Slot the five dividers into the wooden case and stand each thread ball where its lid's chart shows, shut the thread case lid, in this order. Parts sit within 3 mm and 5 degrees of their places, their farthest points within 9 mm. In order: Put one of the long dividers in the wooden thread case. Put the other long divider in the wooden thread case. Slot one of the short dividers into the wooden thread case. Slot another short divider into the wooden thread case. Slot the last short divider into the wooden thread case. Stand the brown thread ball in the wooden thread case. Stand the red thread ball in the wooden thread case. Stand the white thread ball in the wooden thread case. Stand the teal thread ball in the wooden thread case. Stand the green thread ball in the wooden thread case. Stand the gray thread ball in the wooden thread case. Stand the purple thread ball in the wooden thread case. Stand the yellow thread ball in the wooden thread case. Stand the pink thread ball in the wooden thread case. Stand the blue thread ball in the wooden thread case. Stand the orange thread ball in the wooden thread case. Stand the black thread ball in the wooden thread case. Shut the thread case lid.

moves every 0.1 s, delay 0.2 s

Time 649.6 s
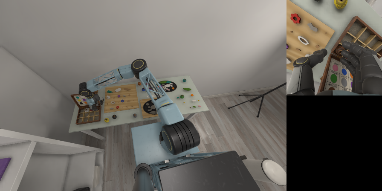C557 R386720363499600501422500438044t500465676i530532678m500533678r470532678e494622386 E488557

R558499515e551493513
R556498516e553493511
R556498517499501499500e552492508
R556499518e555493506
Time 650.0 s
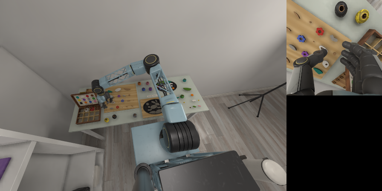C557 R410720368499600501421500438044t500465676i530532678m500533678r470532678e516619393 E488557

R556499520e553492503
R555500521e555494501
R554500521500501499500e552492498
R554500522e554495496
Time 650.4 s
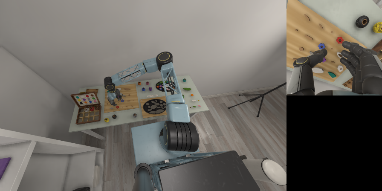C557 R436719377499600500421499439044t500465676i530533678m500533678r470532678e545615395 E488557

R554500523e552493493
R553501523e552492491
R553501523500501499500e551494489
R552500525e551493487
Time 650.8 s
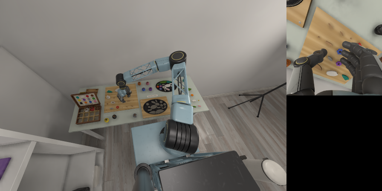C557 R455719385500600500420500440044t500465676i530533678m500533678r470532678e562612394 E488557

R553501525e549495485
R553501525500501500500e546495483
R552501525e544496482
R552501525e541496481
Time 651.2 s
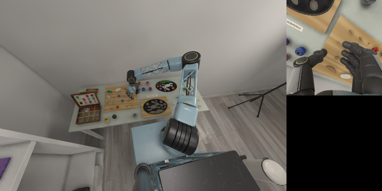C557 R477720395500600500420500440044t500465676i530533678m500533678r470532678e583611388 E488557

R552502526500501499500e540495480
R552501526e538495479
R552501526e537496478
R552501526500501500500e534497478
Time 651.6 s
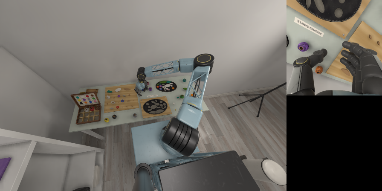C557 R499721405500600500419500441044t500465676i530533678m500533678r470532678e601609380 E488557

R552501526e532498478
R552501525e528498479
R553501525501501499500e528499478
R552501525e524500480
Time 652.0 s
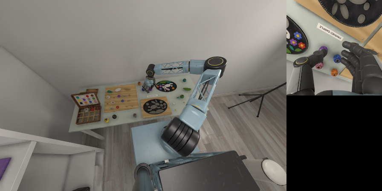C557 R520721416499600499418499442044t500465676i530533678m500533678r470532678e616608371 E488557

R552501526e522500481
R552501526e520501482
R552501525500501500500e519501482
R553501524e517501483
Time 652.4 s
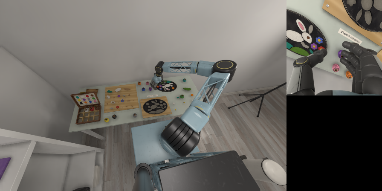C557 R542721426500600500418500443044t500465676i530533678m500533678r470532678e626608362 E488557

R553500524e515502485
R552500524501501499500e514504486
R553500523e512505488
R553501523e511505488
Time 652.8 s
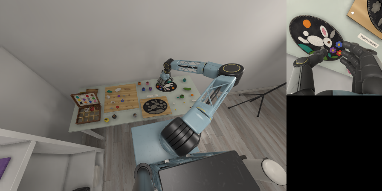C557 R564721436499600499418499443044t500465676i530533678m500533678r470532678e633609355 E488557

R553500523e509505490
R553501523e507508493
R554500522e506508494
R554500522501501500500e505508495
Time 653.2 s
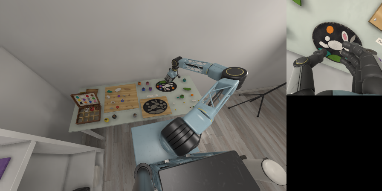C557 R586722445500600499417499444044t500465676i530533678m500533678r470532678e638612351 E488557

R553500521e503509498
R554501521e501510500
R554501521e499511502
R554501521501501499500e497512505
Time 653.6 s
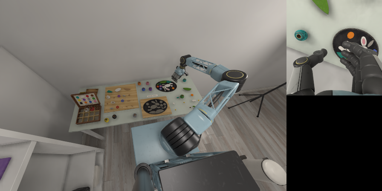C557 R608722454499600499417499445044t500465676i530533678m500533678r470532678e640616349 E488557

R551501519e495512508
R545503517e493511510
R536503514e493509509
R524504509e495508507
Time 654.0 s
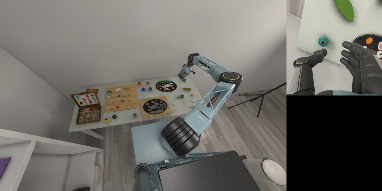C557 R630723462499600500416499445044t500465676i530533678m500533678r470532678e639621351 E488557

R513505505e497505504
R505503502e499502502
Re499501501
hold
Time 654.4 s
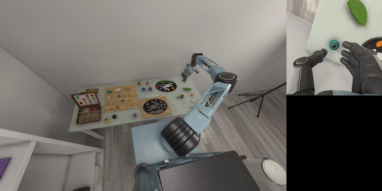C557 R639724465499600500416499445044t500465676i530533678m500533678r470532678e636625354 E488557

hold
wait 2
R499500500
hold
hold
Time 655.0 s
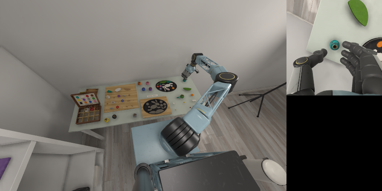C557 R639724465500600500416500445044t500465676i530533678m500533678r470532678e636625354 E488557

hold
R499505500
R499512500
R499520499
R500523499
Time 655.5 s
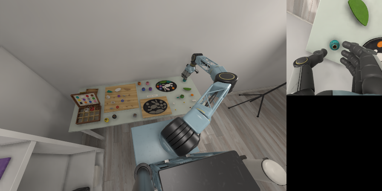C557 R639725465500600500416500445044t500465676i530533678m500533678r470532678e636625354 E488557

R500520499e499514500
R500514500
R500507499
hold
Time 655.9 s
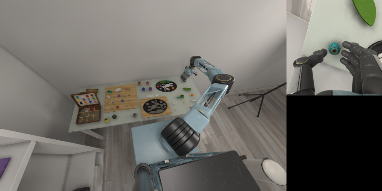C557 R639734465500600500416500445044t500465676i530533678m500533678r470532678e635629355 E488557

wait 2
Rt500502500i500498500m500498500r500498500
Rt500505500i500495500m500494500r500495500
Rt500509500i500492500m500491500r500491500
Rt500511500i500490500m500489500r500490500
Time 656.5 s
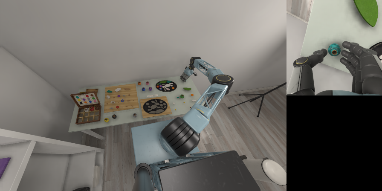C557 R639735465500600500416500445044t500466676i530532678m500532678r470532678e635631355 E488557

Rt500501500i500499500m500499500r500499500
Rt500503499i500500499m500498499r500500499
Rt500503498i500501499
Rt500506499i500498500m500495499r500498500
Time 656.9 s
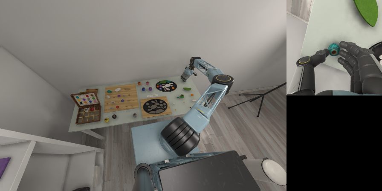C557 R639735465500600500416500445031t500472676i530525678m500526679r470524678e635631355 E488557

Rt500505499r500498500
Rt500504499i500498500
Rt500504499m500494499
R499499500i500499500r500499500
R499493500i500499500m500494498
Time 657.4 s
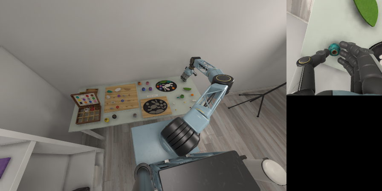C557 R639735465500600500416500445030t500474676i530523678m500526679r470523678e635631355 E488557

R496485499
R488477495
R476473491e508478492
R463474487e509478490
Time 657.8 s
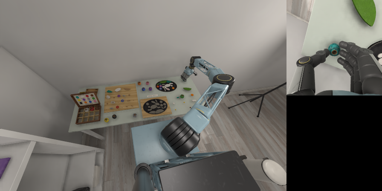C557 R638732465500600500416500445029t500474676i530522678m500526679r470522677e636629354 E488557

R453477483499500500500e507477491
R449483480e505479493
R446486480e502481496
R445489480e501483496
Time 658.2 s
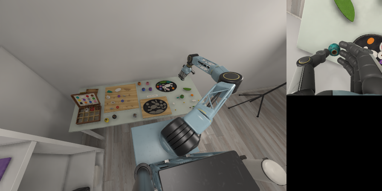C557 R625723460500600500416501445029t500474676i530522678m500526678r470522677e639620350 E488557

R445490480e499486499
R446492479e497488502
R446493479499499501500e495488504
R445494479e494489505
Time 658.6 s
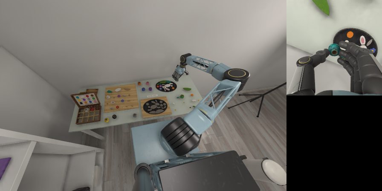C557 R600717451501600500416501445029t500474676i530522678m500526678r470522677e640610349 E488557

R445495478e492492508
R445495478e490492510
R445496478500499501500e489493511
R445496479e487494513
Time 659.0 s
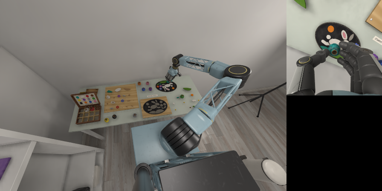C557 R578714442501600500417501445029t500474676i530522678m500526678r470522677e636606351 E488557

R445496478499499501500e485495515
R446497478499499500500e483493516
R446497478e481496518
R446498477e479497519
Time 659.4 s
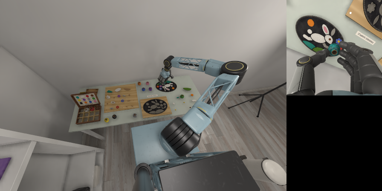C557 R555713433500600500417500444029t500474676i530522678m500526678r470522677e630603357 E488557

R446498477499499501500e477498520
R446499476e476498520
R446498477e474500521
R446499476500499500500e473500521
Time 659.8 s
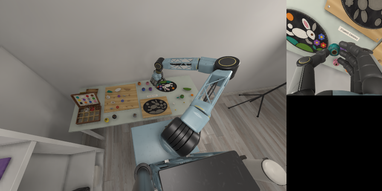C557 R533712424501600500418500443029t500474676i530522678m500526678r470522677e621601365 E488557

R447499476e469500522
R447499476e467501522
R446499477500499501500e465502522
R446500477e462504522
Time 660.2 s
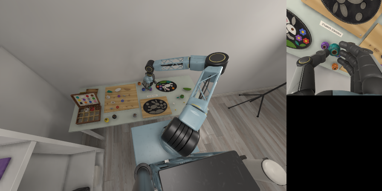C557 R513712416501600500418501442029t500474676i530522678m500526678r470522677e612601372 E488557

R446500476499499501500e461503521
R446500476499499500500e457504521
R447500476e457503519
R447500476500499501500e456505517
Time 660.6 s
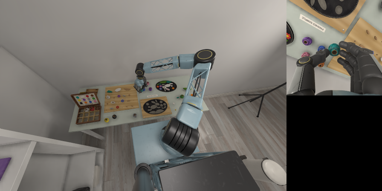C557 R491712406500600500419500441029t500474676i530522678m500526678r470522677e596602381 E488557

R447500476e453507516
R446500477500499501500e450508515
R446501477500499500500e449506513
R446501478500499500500e448505510
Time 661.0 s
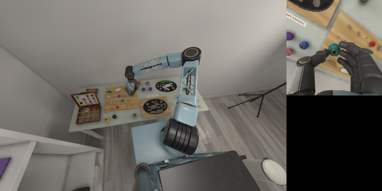C557 R469712397500600500420500441029t500474676i530522678m500526678r470522677e577604389 E488557

R446501477e448506508
R446501478500499501500e448508506
R446501478e448508504
R446502479500499501500e445507501
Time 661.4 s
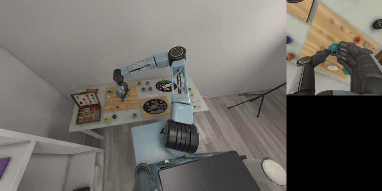C557 R446712387501600500420501440029t500474676i530522678m500526678r470522677e555605394 E488557

R446502479e447509499
R446502480500499500500e445509496
R445502480e447511494
R444502481500499501500e446509491
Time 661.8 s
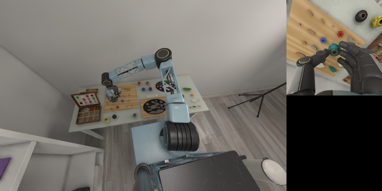C557 R421713378500600500421500439029t500474676i530522678m500526678r470522677e527610394 E488557

R445502481e448510489
R445502483e447509486
R444503483e446510483
R444503484501499501500e449510481
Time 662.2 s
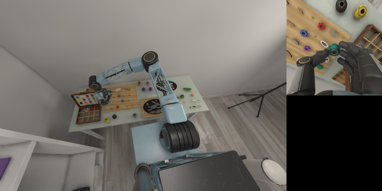C557 R401714371501600499422500438029t500474676i530522678m500526678r470522677e510613391 E488557

R444503485e448512478
R444503486e449510475
R443505487500500501500e450511472
R443505488e450513469
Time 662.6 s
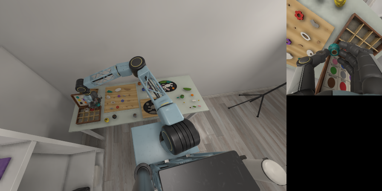C557 R378715364501600500422500437029t500474676i530522678m500526678r470522677e488618383 E488557

R443506489e450515465
R444508490
R446511492e452516457
R454513494e459519459
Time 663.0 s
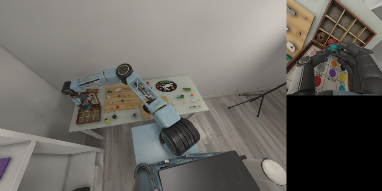C557 R351718359501600499422500437029t500474676i530522678m500526678r470522677e461625365 E488557

R465514496
R479514499
R491513500
R498508502
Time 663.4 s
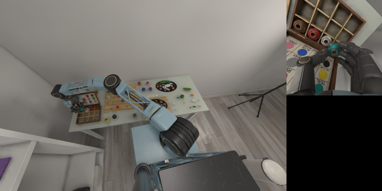C557 R336723356501600499422500437029t500474676i530522678m500526678r470522677e448631352 E488557

hold
hold
hold
hold
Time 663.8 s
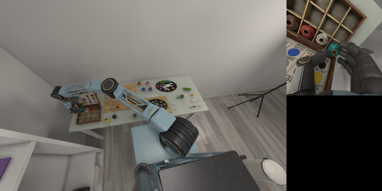C557 R333726356500600500422500437029t500474676i530522678m500526678r470522677e446633349 E488557

R501500500
hold
R501499500
R501499500
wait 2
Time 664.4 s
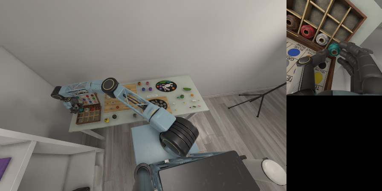C557 R333726356500600500422500437029t500474676i530522678m500526678r470522677e446633350 E488557

R501504499
R501508499
R500513499
R499514500
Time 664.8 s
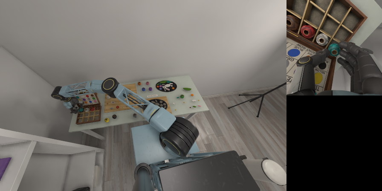C557 R333727356500600500422500437029t500474676i530522678m500526678r470522677e446633350 E488557

R500512500
R500508500
R501504500
hold
